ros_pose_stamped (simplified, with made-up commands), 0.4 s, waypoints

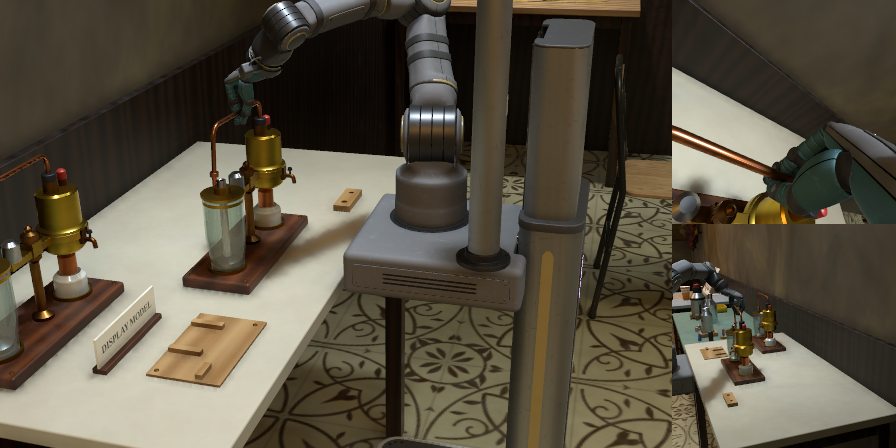R 399 60 267, 7 -3 -100, 87 -49 8, 0, tips 13 35 103, 20 40 105, 5 41 103. Base. Camera -230 1491 733, 28 -87 -40, -96 -29 -3
pose: {position: {x: 0.3986, y: 0.0603, z: 0.2672}, orientation: {x: 0.863, y: 0.504, z: 0.022, w: 0.032}}
gripper: {position: 0.0000}
thumb: {thumb_x: 0.0127, thumb_y: 0.0347, thumb_z: 0.1028}
index: {index_x: 0.0202, index_y: 0.0400, index_z: 0.1049}
middle: {middle_x: 0.0051, middle_y: 0.0414, middle_z: 0.1033}
base: {forward: 0.0000, left: 0.0000, turn_left: 0.000}

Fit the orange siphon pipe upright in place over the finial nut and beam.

pose: {position: {x: 0.3995, y: 0.0607, z: 0.2660}, orientation: {x: 0.863, y: 0.504, z: 0.022, w: 0.032}}
gripper: {position: 0.0648}
thumb: {thumb_x: 0.0127, thumb_y: -0.0020, thumb_z: 0.1046}
index: {index_x: 0.0212, index_y: 0.0782, index_z: 0.1061}
middle: {middle_x: 0.0051, middle_y: 0.0782, middle_z: 0.1057}
base: {forward: -0.0001, left: -0.0001, turn_left: 0.000}
